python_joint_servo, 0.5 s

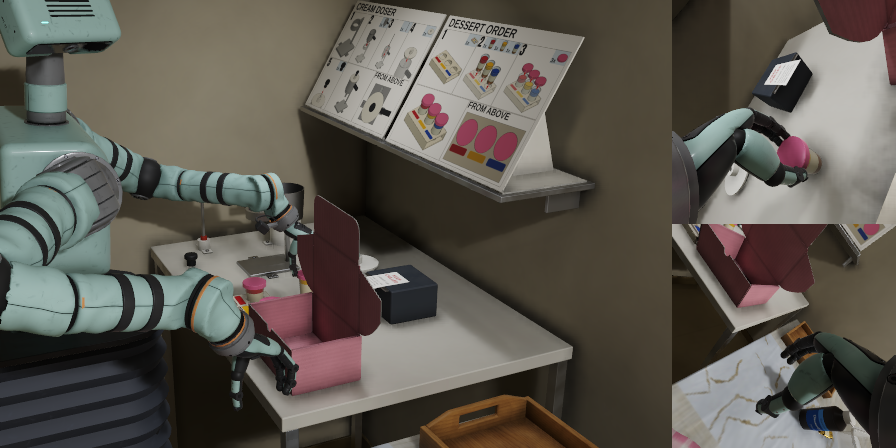R joints -66 68 39 140 78 -43 18, 223 -410 135, 0 0 -100, 97 23 0, 64, tips 12 1 105, 18 77 105, 3 77 105. L joints 47 41 -48 93 61 -70 49, 544 135 66, 0 0 -100, -91 42 0, 43, tips 12 -9 104, 18 -64 106, 3 -65 105. Torso joints 298. Base. Camera -151 -1417 765, 41 85 -33, 90 -44 1
right.servo_j([-1.144, 1.189, 0.686, 2.445, 1.364, -0.747, 0.314])
right.gripper.move(0.064)
right.move_thumb(0.012, 0.001, 0.105)
right.move_index(0.018, 0.077, 0.105)
right.move_middle(0.003, 0.077, 0.105)
left.servo_j([0.820, 0.720, -0.838, 1.626, 1.065, -1.227, 0.851])
left.gripper.move(0.043)
left.move_thumb(0.012, -0.009, 0.104)
left.move_index(0.018, -0.064, 0.106)
left.move_middle(0.003, -0.065, 0.105)
torso.move(0.298)
base.move(0.000, 0.000, 0.000)

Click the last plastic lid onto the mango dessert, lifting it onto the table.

right.servo_j([-1.142, 1.191, 0.684, 2.444, 1.363, -0.747, 0.316])
right.move_thumb(0.013, 0.001, 0.104)
left.servo_j([0.813, 0.715, -0.840, 1.617, 1.047, -1.212, 0.845])
left.gripper.move(0.028)
left.move_thumb(0.013, -0.022, 0.103)
left.move_index(0.018, -0.056, 0.105)
left.move_middle(0.004, -0.060, 0.104)
